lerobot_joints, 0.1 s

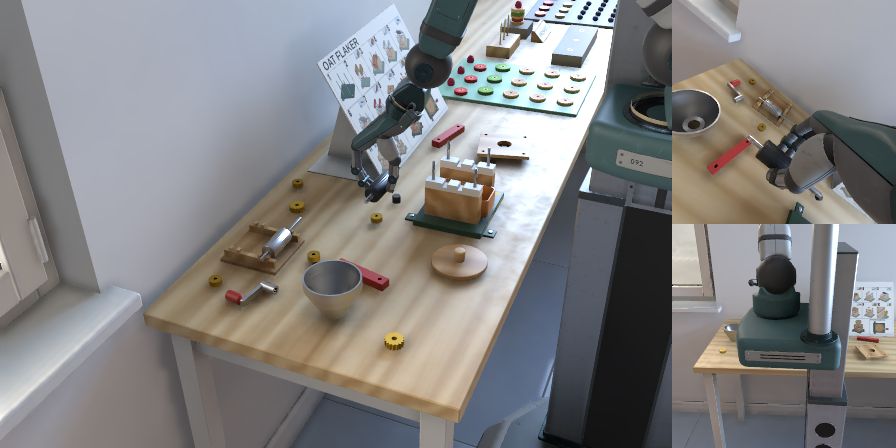R joints 80 32 127 -7 11, 159 -441 164, 9 18 -98, 2 -98 -18, 24, tips 15 27 124, 21 66 125, 4 66 125. Torso joints 756. Base. Camera 1221 65 849, -73 -41 -54, -46 88 -5
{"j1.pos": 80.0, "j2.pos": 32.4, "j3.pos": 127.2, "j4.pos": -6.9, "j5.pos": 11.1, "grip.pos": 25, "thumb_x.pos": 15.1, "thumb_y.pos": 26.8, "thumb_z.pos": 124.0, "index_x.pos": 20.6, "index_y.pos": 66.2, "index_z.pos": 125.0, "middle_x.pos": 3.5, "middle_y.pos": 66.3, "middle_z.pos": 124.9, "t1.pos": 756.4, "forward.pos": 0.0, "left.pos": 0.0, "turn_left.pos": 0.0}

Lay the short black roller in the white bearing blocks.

{"j1.pos": 80.7, "j2.pos": 26.3, "j3.pos": 135.2, "j4.pos": -8.2, "j5.pos": 11.0, "grip.pos": 10, "thumb_x.pos": 16.3, "thumb_y.pos": 41.6, "thumb_z.pos": 119.2, "index_x.pos": 20.3, "index_y.pos": 55.4, "index_z.pos": 122.0, "middle_x.pos": 3.8, "middle_y.pos": 60.6, "middle_z.pos": 123.0, "t1.pos": 756.5, "forward.pos": 0.0, "left.pos": 0.0, "turn_left.pos": 0.0}
